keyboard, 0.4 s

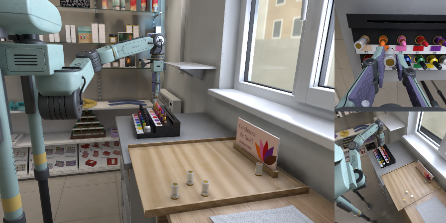R -51 214 1283, 0 100 -1, 22 -1 -98, 19. Base. Camera 402, 1 25 97, 100 -2 0

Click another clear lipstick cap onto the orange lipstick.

> a1 f23 w15 x9
